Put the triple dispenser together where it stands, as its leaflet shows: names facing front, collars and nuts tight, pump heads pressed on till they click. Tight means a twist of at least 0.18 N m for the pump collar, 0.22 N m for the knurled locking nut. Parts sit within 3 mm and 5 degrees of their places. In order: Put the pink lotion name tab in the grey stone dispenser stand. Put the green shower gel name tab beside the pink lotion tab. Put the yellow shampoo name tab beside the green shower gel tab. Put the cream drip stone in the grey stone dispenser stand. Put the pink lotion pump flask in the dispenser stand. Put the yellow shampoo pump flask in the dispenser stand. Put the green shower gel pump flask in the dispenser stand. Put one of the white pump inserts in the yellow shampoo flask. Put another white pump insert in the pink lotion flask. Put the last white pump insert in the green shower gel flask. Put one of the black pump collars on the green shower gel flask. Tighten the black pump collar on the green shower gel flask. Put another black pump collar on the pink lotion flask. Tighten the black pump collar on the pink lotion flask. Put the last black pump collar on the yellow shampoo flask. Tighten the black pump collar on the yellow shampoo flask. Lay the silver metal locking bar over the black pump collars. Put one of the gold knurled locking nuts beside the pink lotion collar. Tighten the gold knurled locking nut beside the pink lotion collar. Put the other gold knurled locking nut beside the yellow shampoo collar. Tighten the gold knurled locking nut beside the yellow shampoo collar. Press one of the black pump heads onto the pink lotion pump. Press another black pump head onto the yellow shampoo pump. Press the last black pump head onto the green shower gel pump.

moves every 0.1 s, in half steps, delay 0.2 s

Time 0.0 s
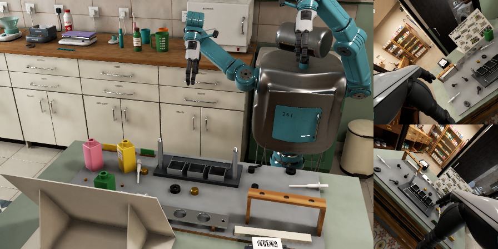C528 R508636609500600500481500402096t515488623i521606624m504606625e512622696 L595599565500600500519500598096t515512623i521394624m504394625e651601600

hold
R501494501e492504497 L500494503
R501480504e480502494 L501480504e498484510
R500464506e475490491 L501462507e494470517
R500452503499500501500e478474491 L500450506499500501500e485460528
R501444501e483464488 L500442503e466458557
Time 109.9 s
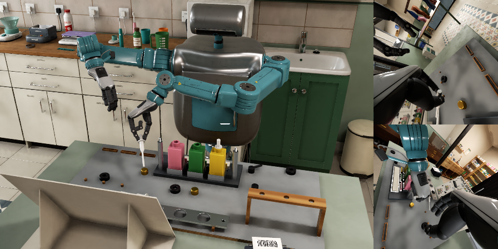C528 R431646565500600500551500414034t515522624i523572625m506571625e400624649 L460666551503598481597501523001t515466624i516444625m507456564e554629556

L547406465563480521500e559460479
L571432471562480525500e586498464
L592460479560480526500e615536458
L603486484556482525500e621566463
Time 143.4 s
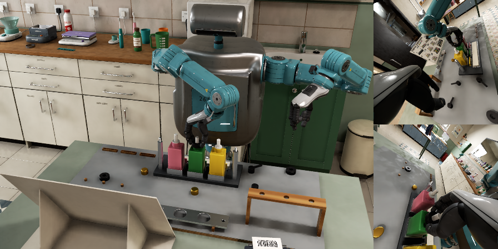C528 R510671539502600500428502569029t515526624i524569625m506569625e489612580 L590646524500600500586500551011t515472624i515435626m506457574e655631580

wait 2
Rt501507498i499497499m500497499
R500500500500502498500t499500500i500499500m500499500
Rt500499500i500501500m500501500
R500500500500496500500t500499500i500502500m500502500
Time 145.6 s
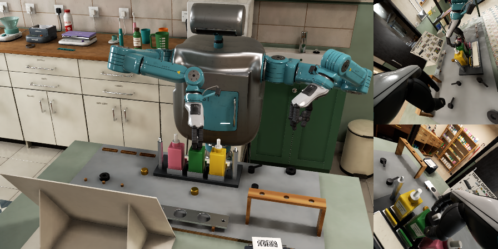C528 R510671540498600502517503401042t515518624i524576625m506575625e436614590 L590646524500600500586500551011t515472624i515435626m506457574e655631581

R498500499500408498500
R498500499500410498500
R500502498500408500500e509540485
R501502498500404500500
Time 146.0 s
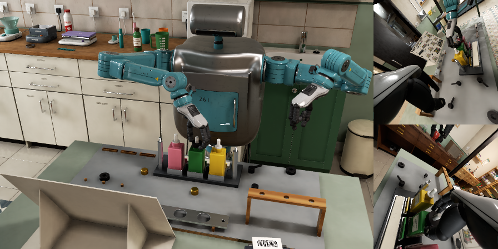C528 R510670540497600500577502437042t515518624i524576625m506575625e430622592 L590646524500600500586500551011t515472624i515435626m506457574e655632580

R500500498500400500500e546538463
R500502500500396500500
R500500500500392500500e583516454
R500500500500390500500
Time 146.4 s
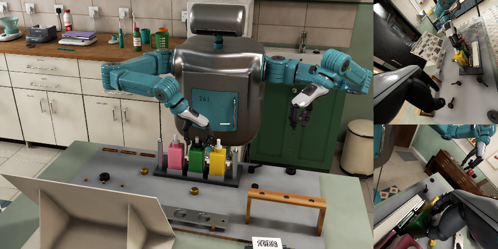C528 R510670539498600499600502504042t515518624i524576625m506575625e439630585 L590646524500600500586500551011t515472624i515435626m506457574e655632580

R502500500500394500500
R502502500499410502500
R500500500499432502500e578484484
R498498499499462504500
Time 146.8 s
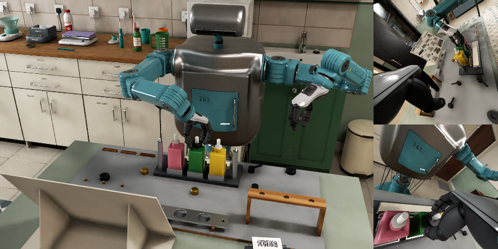C528 R510671539501600498568500573042t515518624i524576625m506575625e459631577 L590646524500600500586500551011t515472624i515435626m506457574e655632580

hold
hold
hold
R500500500t500503500i500497500m500498500
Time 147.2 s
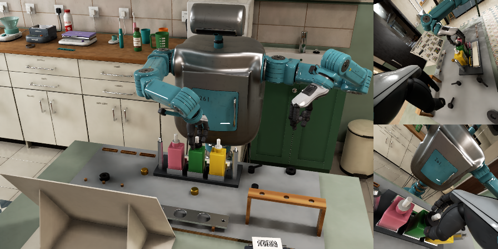C528 R510671539500600498549501587042t515518624i524576625m506575625e466630576 L590646524500600500586500551011t515472624i515435626m506457574e655631581

R500500500500502500500t500508500i500492500m500492500
Rt500501500i499500500m500500501
R500500500500506500500t500507499i499498500m500498500
R500500500500528500500t500499500i500496500
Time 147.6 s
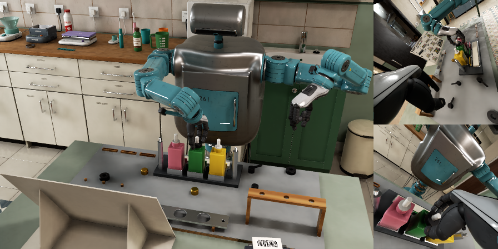C528 R510671539500600498550502587033t515523624i524571625m506571625e465630576 L590646524500600500586500551011t515472624i515435626m506457574e655631581

R500502500500554500500t500498500i500496500m500499500
R498502500500582500500t500501500i500501500m500499500e407506524
R498502500500600500500t501508499i499499499m500497499
R500500502500608500500t501515497i499495499m500493498
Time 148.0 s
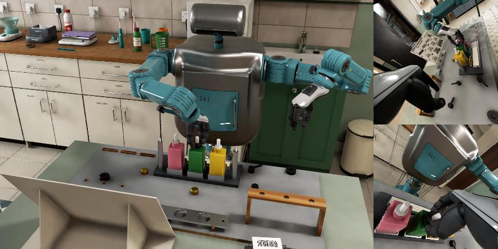C528 R510671539499600498572502569033t515522624i524569625m506571625e453631579 L590646524500600500586500551011t515472624i515435626m506457574e655631581

R500500502500610500500t501517496i499492498m500492497e411484546
R500500502500608498500t502515496m500492497
R500498500500604498500t502516496i499492498m500490497e447446543
R500498500500598498500
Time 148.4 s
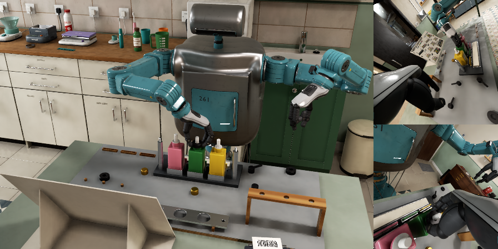C528 R510671539496600499600504497029t515526624i523569625m506570625e434628588 L590646524500600500586500551011t515472624i515435626m506457574e655631581

R500498502500592498500e490428525
R502500501500588498500
R502500500500588500500e518464499 Le500502500
R502500500500588500500e527494483 Le500502500
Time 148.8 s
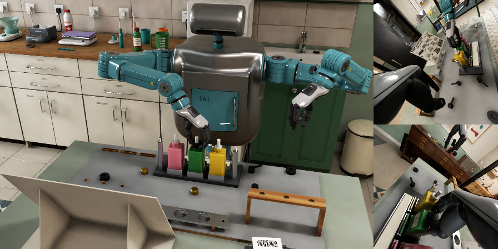C528 R510671540497600501574503432029t515526624i523569625m507570625e431613593 L590646524500600500586500551011t515472624i515435626m506457574e655632580

R500500500500596500500
R500500498500606500500
R501500498500610502500
R502498500500610502500e592480466
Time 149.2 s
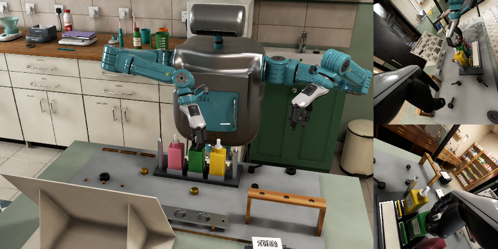C528 R510671540499600503514503401029t515526624i523569625m507570625e440610588 L590646524500600500586500551011t515472624i515435626m506457574e655632580

R500498500500610502500e598482471
R500500500500612502500e601486476
R500500500500612502500e591514475
R500500500500610502500e576546472
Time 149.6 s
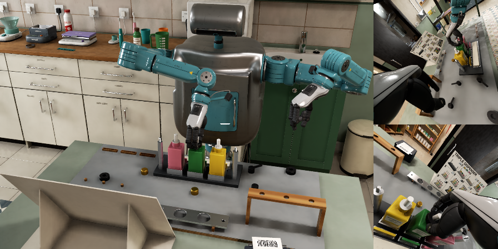C528 R510671539501600503437503422029t515526624i523569625m507570625e460607582 L590646524500600500586500551011t515472624i515435626m506457574e655631581

R500502500500608502500
R500500500500608502500e568522491
R500500502500608502500e572502498
R500500500500606502500e567492505
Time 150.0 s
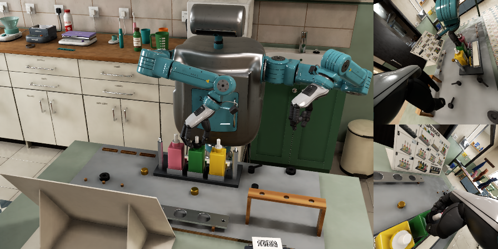C528 R510671539503600502400503493029t515526624i523569625m507570625e475614578 L590646524500600500586500551011t515472624i515435626m506457574e655632580

R500498498499588502500e554492509
R500498500498568500500e548486510 Le500500500
R500498500500544500500e540482512 Le500500498
R500498498500520500500
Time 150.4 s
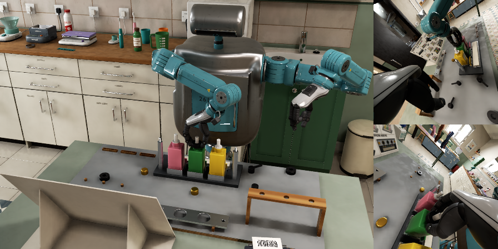C528 R510671539502600500420502560029t515526624i523569625m507570625e487612580 L590646524500600500586500551011t515472624i515435626m506457574e655632580

R500498498t503516496
hold
hold
hold
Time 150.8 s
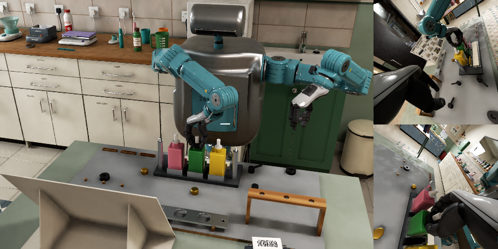C528 R510671539502600500429502571029t515526624i523569625m507570625e490611581 L590646524500600500586500551011t515472624i515435626m506457574e655632580

R500500502500502500500t501508498i500496499m500496499
Rt499500500i500499500m500500501
Rt500499500i500501500m500501500
R500500500500496500500t500499500i500502500m500502500
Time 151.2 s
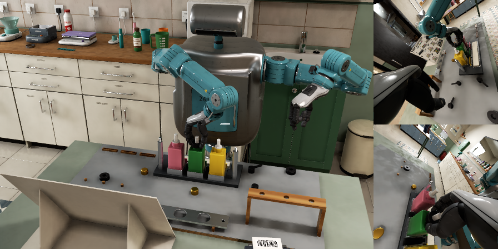C528 R510671539502600500430502571029t515525624i524569625m507570625e490611581 L590646524500600500586500551011t515472624i515435626m506457574e655632580

R500500500500472500500t500499500i500503500m500502499
R500500500500442500500t500498500i500503500m500503500e478482502
R499500502500414500500t500497500i500503500m500503500e451488494
R498502500502396500500i500501500m500502500e425508488
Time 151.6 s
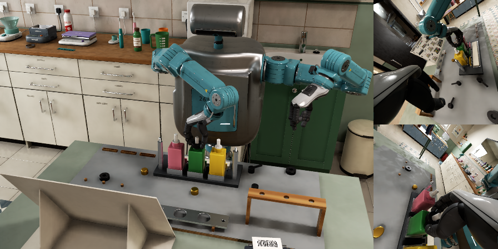C528 R510671539502600500420502560034t515523624i524572625m507572625e488609581 L590646524500600500586500551011t515472624i515435626m506457574e655632580

R500502500502388500500t500497500e414526487 Le500500500
R501500498498386499500i500501500e412522496
R501498498498386499500t500498500e420492508
R500498500500386498500m500501500e421472520
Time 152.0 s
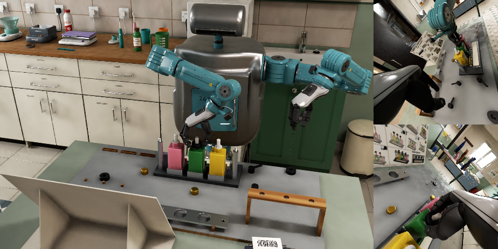C528 R510672540502600503401502487039t515520624i524574625m507575625e471612579 L590646524500600500586500551011t515472624i515435626m506457574e655632580

R500500502500386500500i500501500
R499502502502386500500
R499502502501386498500
R499502502501386498500
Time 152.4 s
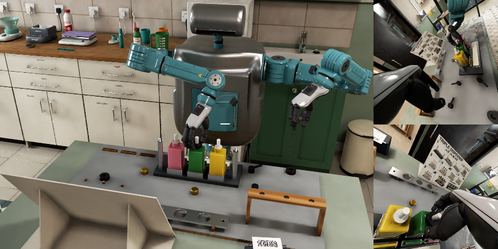C528 R510671539500600503445502416042t515519624i524575625m507576625e453609583 L590646524500600500586500551011t515472624i515435626m506457574e655632580

R500502502500388498500
R500500500500392498500e428532533
R498502499501398498500
R498502499501406498500
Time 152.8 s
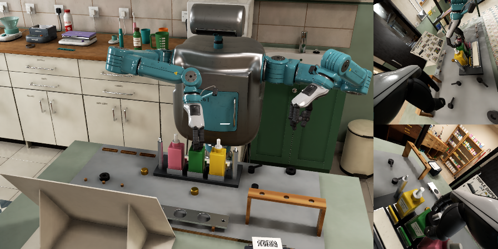C528 R510671540498600502526502403042t515519624i524575625m507576625e434615590 L590646524500600500586500551011t515472624i515435626m506457574e655632580

R500502498501410498500
R500500498502410500500e502536491
R500500498500406500500
R500500498500400500500
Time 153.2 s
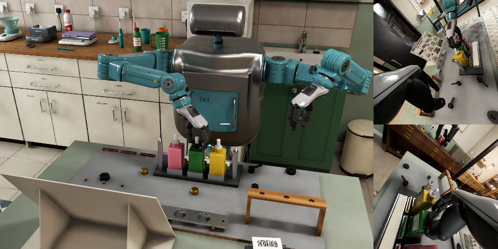C528 R510671540497600501582503443042t515519624i524575625m507576625e430623591 L590646524500600500586500551011t515472624i515435626m506457574e655632580

R500504498500394500500e557536458
R500502498500390498500
R502500500500386500500
R502500500500384500500e615496456
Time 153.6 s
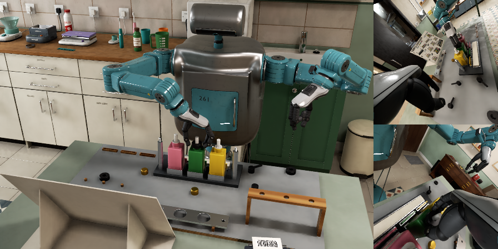C528 R509671539498600499599502515042t515519624i524575625m507576625e441631583 L590646524500600500586500551011t515472624i515435626m506457574e655632580

R502500500498386500500
R500498500499404502500e608476479
R498498500499424504500
R498498500499436504500e574472498
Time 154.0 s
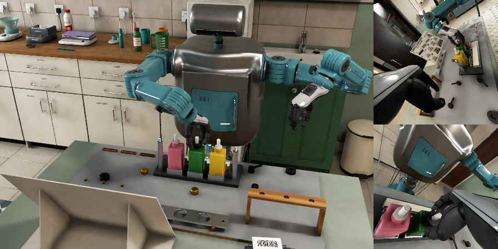C528 R510671539502600498555501583042t515519624i524575625m507576625e465630576 L590646524500600500586500551011t515472624i515435626m506457574e655632580

R500502500499440502500e569454503
R500498498499442502500e571446511
R499496496498444500500e572454515
R500498498498456500500e553468513
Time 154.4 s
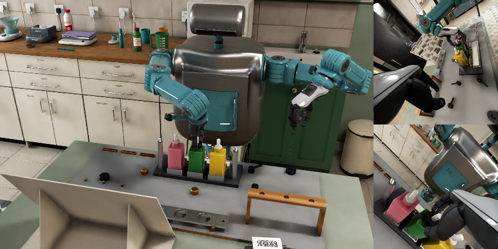C528 R510672540502600499510501599042t515519624i524575625m507576625e480621577 L590646524500600500586500551011t515472624i515435626m506457574e655632580

R498498499498478500500
hold
hold
hold
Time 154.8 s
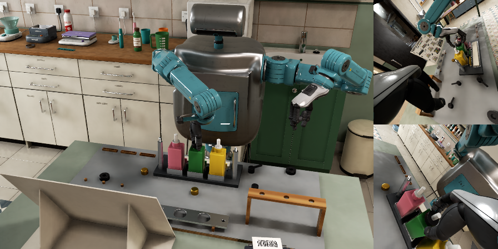C528 R510671539502600498485502599042t515519624i524575625m507576625e487617578 L590646524500600500586500551011t515472624i515435626m506457574e655632580

Rt500505500i500495500m500495500
R500500500500502500500t500511500i500490500m500489500
Rt500511500i500489500m500488500
R500502500500506500500t501502500i499500500m500500499
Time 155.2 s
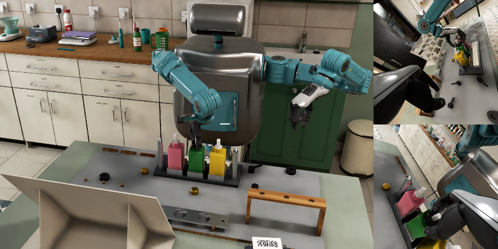C528 R510671539502600498486502599033t515523624i524571625m507571625e487617578 L590646524500600500586500551011t515472624i515435626m506457574e655632580

R500502500500530500500t502515495i499496498m499496497
R500504500500558500500t503529490i498489497m499490495e445506494
R498504500500588500500t504532487i498484495m499485494e405510491
R498502500500606500500t504530488e372518500
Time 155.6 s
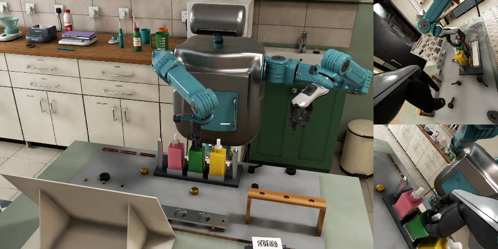C528 R510671539501600498508502600028t515527624i524570625m506570625e481618577 L591646524500600500586500551011t515472624i515435626m506457574e655632580

R498502500500616500500t504531488i498481495m500483494e356526512
R500502498500618500500
R500502500500618500500
R498502500500618498500
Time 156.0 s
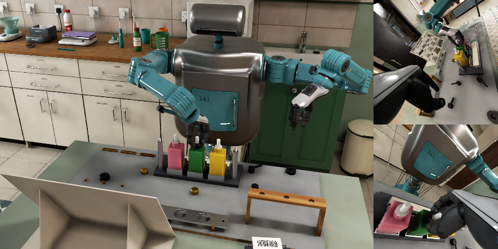C528 R510671539498600498578503562027t515527624i525569625m506569624e454621580 L590646524500600500586500551011t515472624i515435626m506457574e655632581

R498502500500618498500e421448553
R500502500500616498500
R500500500500606498500e488402551
R500500502500598498500
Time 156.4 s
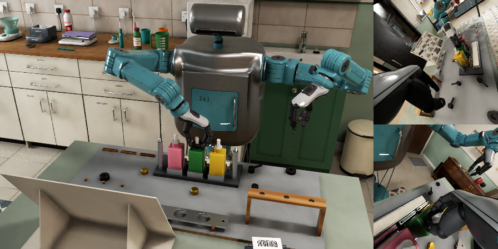C528 R510671539496600500598504480027t515527624i525568625m507569625e437610591 L590646524500600500586500551011t515472624i515435626m506457574e655631581

R500500500500582500500t504533487
R500500500500560500500e585400532
R500500500500546500500
R500498500500540500500
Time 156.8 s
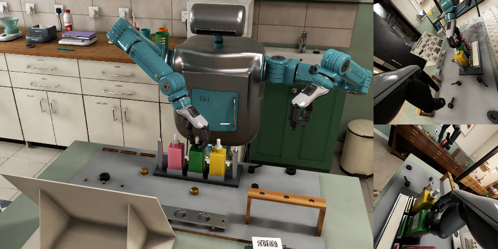C528 R510672540497600501570503428027t514527624i525568625m507569625e448587599 L590646524500600500586500551011t515472624i515435626m506457574e655632580

R500498500500540500500
R500498500500540500500e587462525
R500498500500542500500e565478519
R500500498500548500500e555486515
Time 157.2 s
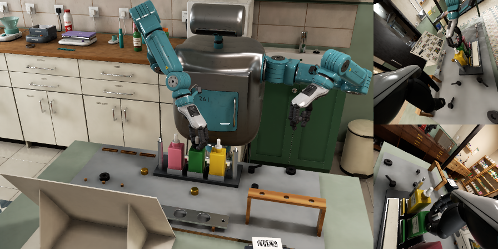C528 R510672540498600502545503411027t514527624i525568625m507569625e468575605 L591646524500600500586500551011t515472624i515435626m506457574e655632580

R500500500500552500500e551490512
R502500501500552500500e536496503
R502500500500558500500e519504493
R501502498500582500500e506520474
